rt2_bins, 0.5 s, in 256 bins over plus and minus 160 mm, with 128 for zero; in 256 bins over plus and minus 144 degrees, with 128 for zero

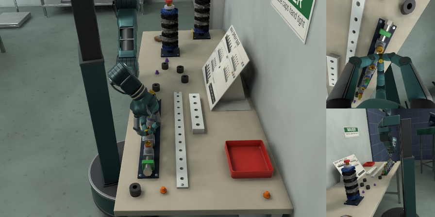R 31 -543 158, 0 0 -100, -92 39 0, 10, tips 0 -13 152, 12 7 152, -11 7 152. Base. Camera -111 -1436 895, 19 79 -58, 97 -25 -3

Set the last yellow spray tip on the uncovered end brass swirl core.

0 128 128 123 128 128 128 255 128 128 128 128 128 128 128 128 128 128 128 128
